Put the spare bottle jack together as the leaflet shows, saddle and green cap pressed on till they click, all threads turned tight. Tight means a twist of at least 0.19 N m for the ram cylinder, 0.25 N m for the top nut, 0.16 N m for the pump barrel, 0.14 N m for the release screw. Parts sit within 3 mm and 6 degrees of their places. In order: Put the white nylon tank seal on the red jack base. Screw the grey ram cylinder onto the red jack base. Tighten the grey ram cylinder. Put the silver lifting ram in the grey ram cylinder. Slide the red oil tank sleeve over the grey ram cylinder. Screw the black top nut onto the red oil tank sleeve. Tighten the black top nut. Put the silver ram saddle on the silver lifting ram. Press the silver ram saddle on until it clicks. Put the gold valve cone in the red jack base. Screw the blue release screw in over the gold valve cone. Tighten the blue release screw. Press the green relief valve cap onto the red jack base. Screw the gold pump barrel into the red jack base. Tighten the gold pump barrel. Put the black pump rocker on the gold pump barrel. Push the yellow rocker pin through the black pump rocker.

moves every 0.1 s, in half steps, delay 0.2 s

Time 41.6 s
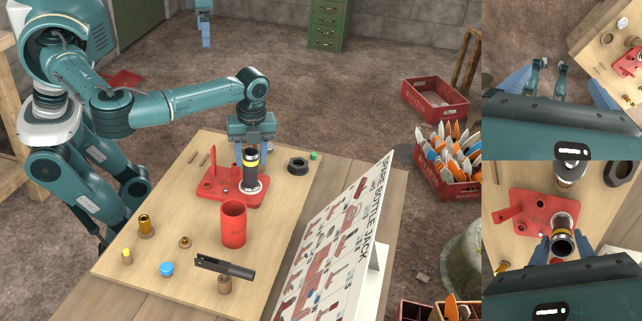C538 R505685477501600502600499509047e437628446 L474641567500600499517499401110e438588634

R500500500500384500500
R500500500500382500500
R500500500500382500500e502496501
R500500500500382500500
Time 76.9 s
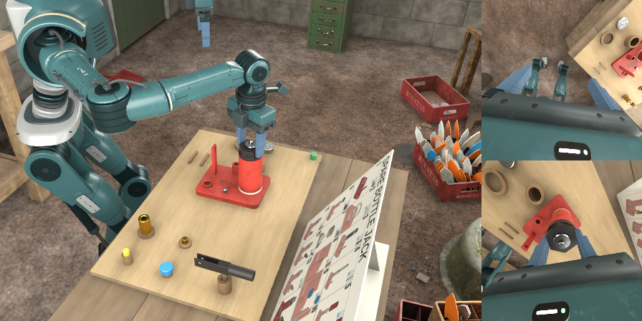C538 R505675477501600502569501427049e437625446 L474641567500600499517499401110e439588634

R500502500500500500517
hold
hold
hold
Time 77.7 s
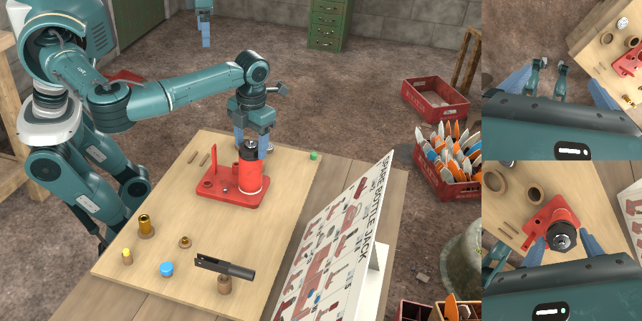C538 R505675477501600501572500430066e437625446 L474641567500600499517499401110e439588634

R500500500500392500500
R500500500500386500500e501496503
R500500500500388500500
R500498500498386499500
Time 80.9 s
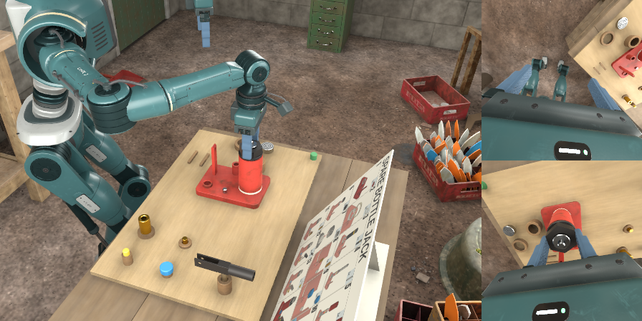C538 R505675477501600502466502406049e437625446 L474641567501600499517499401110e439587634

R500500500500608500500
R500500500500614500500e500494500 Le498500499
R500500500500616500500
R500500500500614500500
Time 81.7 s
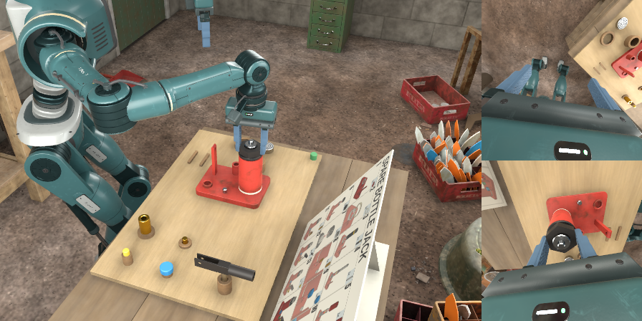C538 R505675477501600502403501524049e437625446 L474641567500600499517499401110e438587634

R500500500500614500500e498494499 Le499500502
R500500500500614500500
R500500500500614500500
R500500500501614498500
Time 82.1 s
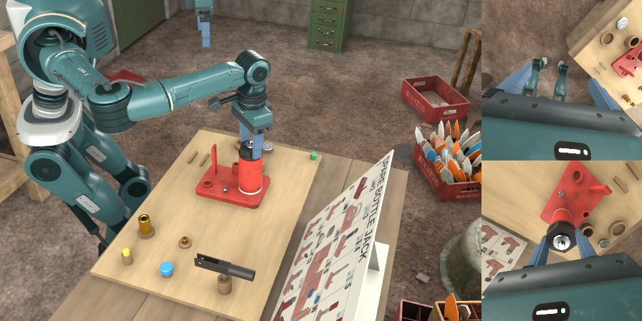C538 R505675477501600502464499593049e437625446 L474641567501600499517499401110e438587634

R500500500501614498500
R500500500500616500500
R500500500500616500500e497494501
R500500500501614498500
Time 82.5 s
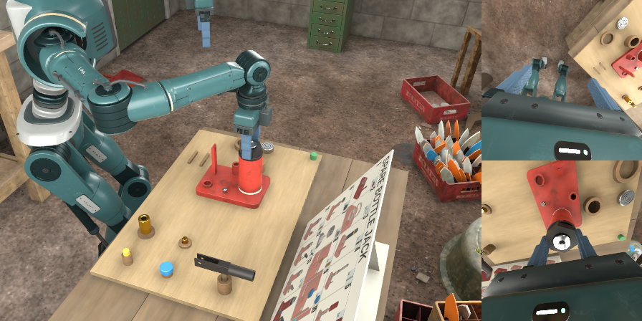C538 R505675477501600502547498588049e437625446 L474641567500600499517499401110e438587634

R500500500501614498500
R500500500501614498500
R500500500501614498500
R500500500501614498500
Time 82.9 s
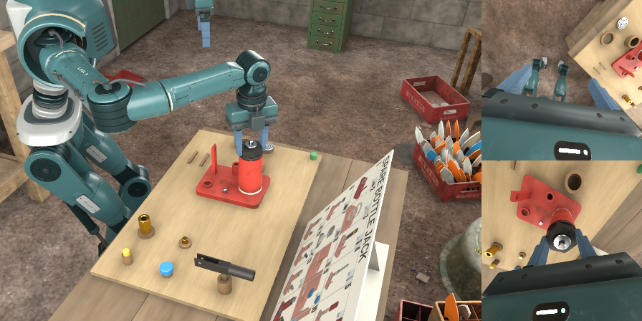C538 R505675477501600502598499522049e437625446 L474641567500600499517499401110e438588634

R500500500500612500500
R500500500500590500500
R500500500500564500500e497492501
R500500500498534499500
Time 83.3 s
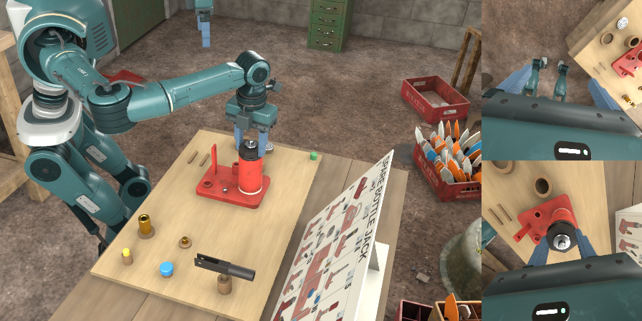C538 R505675477501600502583500444049e437625446 L474641567500600499517499401110e438588634

R500500500498510499500
hold
hold
R500500500500500500517
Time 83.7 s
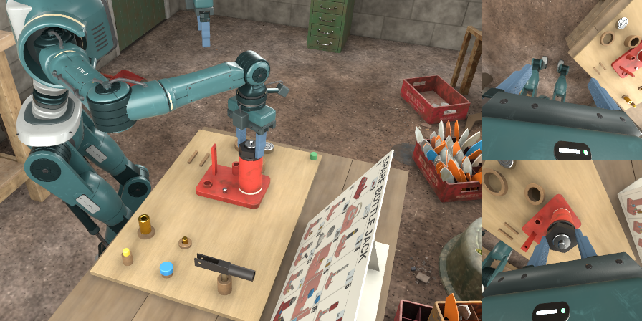C538 R505675477501600502568501427049e437624446 L474641567500600499517499401110e438588634

hold
hold
hold
hold
hold
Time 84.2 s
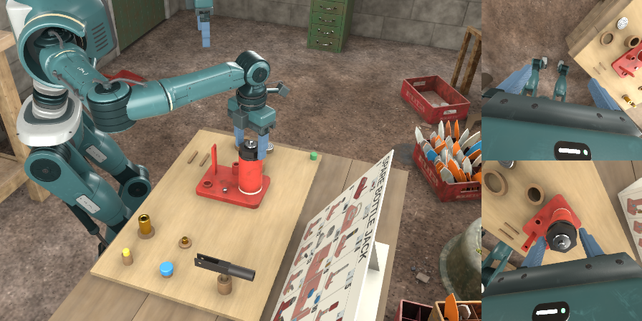C538 R505675477501600502568501427066e437624446 L474641567500600499517499401110e438588634

R500500500498480499500
R502500501498448499500
R502500501500418500500
R500500500500398500500
R498500499500390500500
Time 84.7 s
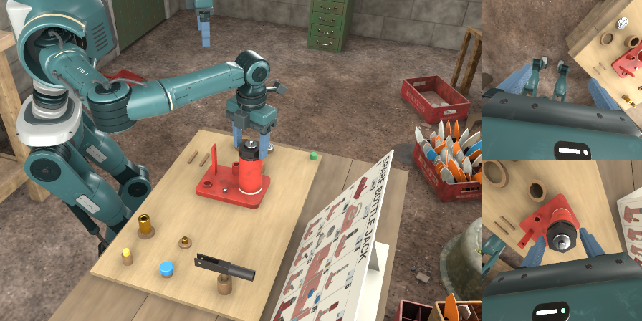C538 R505675477501600501580500441066e437624446 L474641567500600499517499401110e438588634

R500500500500386500500
R500500500500384500500
R500500500500386500500
R500500500500386500500e498496499
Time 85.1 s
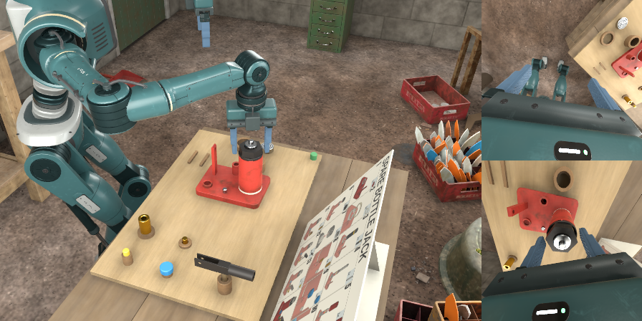C538 R505675477501600502599498516066e437625446 L474641567500600499517499401110e438588634

R500500500500386500500
R500500500500386500500
R500502500500386500500
R500500500500384500500
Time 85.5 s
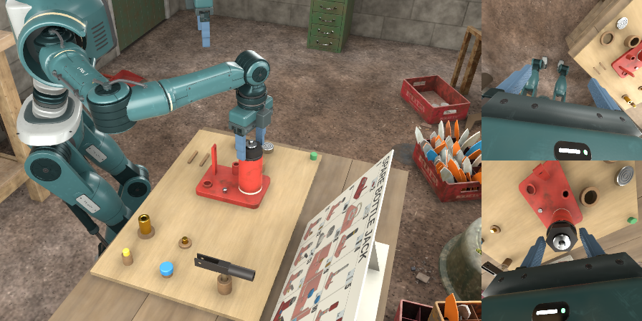C538 R505675477501600502552498585066e437625446 L474641567501600499517499401110e438587634

R500500500498386499500
R500500500498386499500e500494500 Le498500499
R500500500500386500500
R500498500500388500500
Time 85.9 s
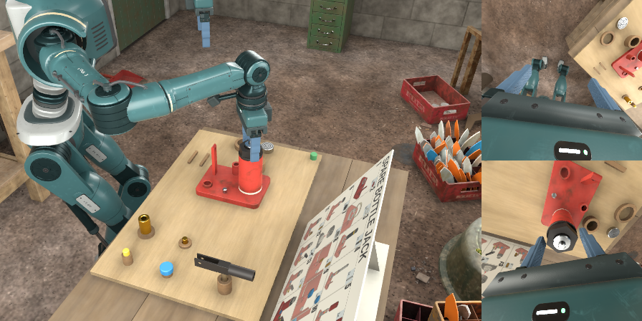C538 R505675477501600502469499595066e437626446 L474641567500600499517499401110e438587634

R500500500500386500500
R500500500500386500500
R500500500500384500500
R500500500499384502500
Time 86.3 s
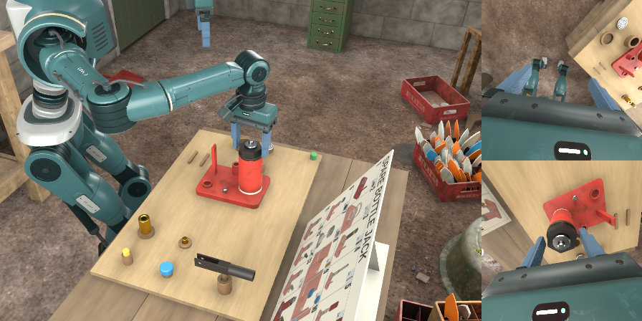C538 R505675477502600502408501540066e437625446 L474641567500600499517499401110e438587634

R500500500499386502500e501496503
R500500500500386500500
R500500500500386500500
R500502500500400500500
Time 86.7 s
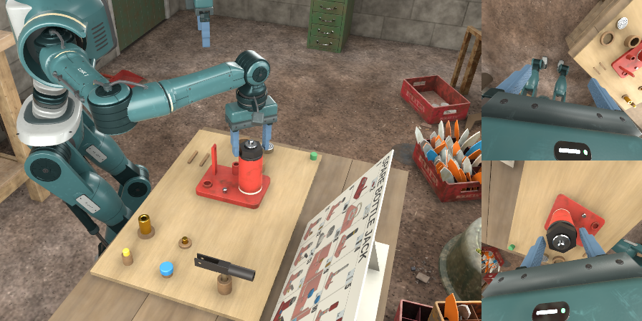C538 R505675477501600502410501456066e437625446 L474641567500600499517499401110e438587634

R502500501500424500500
R500500500500452500468
R500500500500478500500
hold
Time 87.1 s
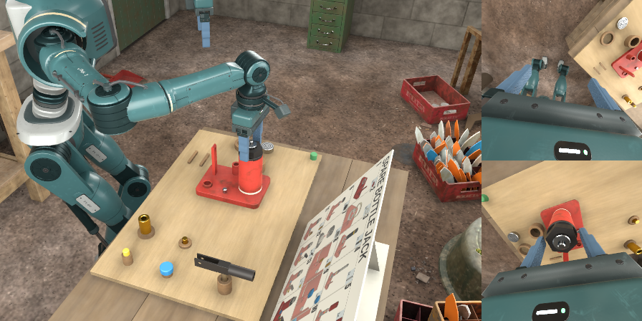C538 R505675477501600502462502408066e437625446 L474641567500600499517499401110e438587634

hold
hold
hold
R500500500500520500500
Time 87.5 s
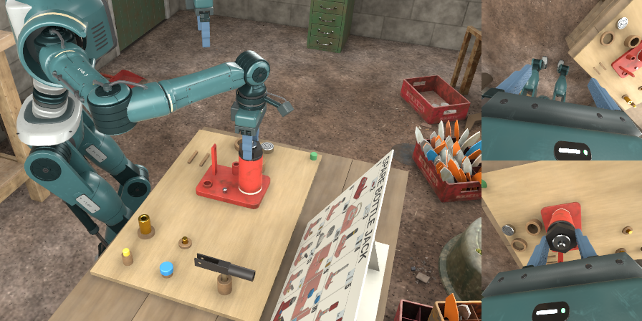C538 R505675477501600502471502404049e437625446 L474641567500600499517499401110e438587634

R500500500500552500500
R500500500500582500500e500494500 Le498500499
R500500500500602500500
R500500500500612500500
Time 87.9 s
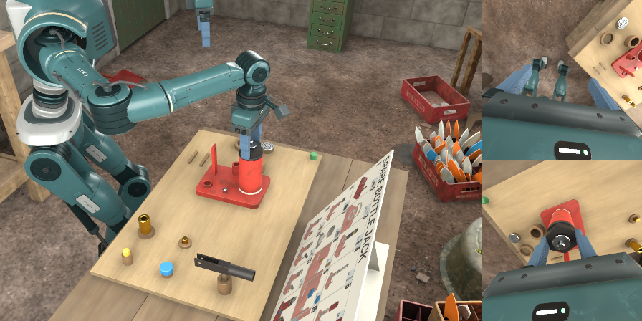C538 R505675477501600502448502415049e437626446 L474641567500600499517499401110e438587634

R500500500500616500500
R500500500500616500500
R500500500500616500500
R500500500500614500500e497494501
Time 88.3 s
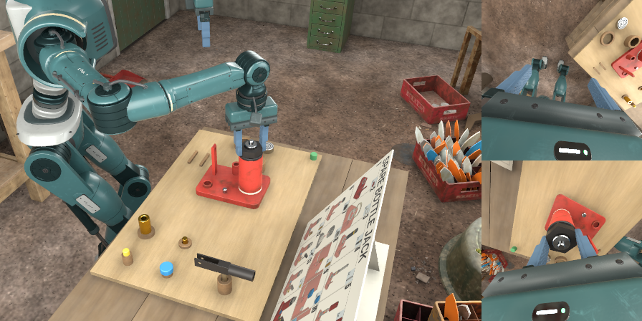C538 R505675477501600502404502471049e437625446 L474641567500600499517499401110e438587634

R500500500500614500500
R500500500500616500500
R500500500500616500500
R500500500500614500500
